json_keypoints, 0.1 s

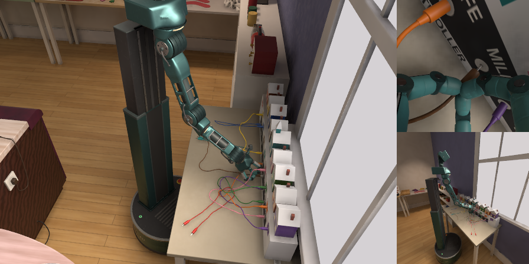R 502 145 49, 54 34 -77, 79 -53 31, 1, tips 0 -10 138, 5 3 134, -9 5 138. Base. Camera 939 -867 1309, -47 57 -67, 77 64 2
{"arm": {"points": [437.4, 104.9, 141.5, 493.5, 151.0, 45.4, 509.8, 140.0, 51.9], "thumb": [0.0, -10.3, 137.7], "index": [4.6, 2.7, 134.5], "middle": [-8.9, 5.1, 138.3]}, "base": [0.0, 0.0, 0.000]}

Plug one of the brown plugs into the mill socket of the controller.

{"arm": {"points": [440.6, 107.5, 142.0, 497.0, 153.4, 46.0, 512.7, 142.8, 52.3], "thumb": [0.0, -1.4, 131.5], "index": [-1.4, -1.4, 129.3], "middle": [3.1, -1.9, 128.3]}}
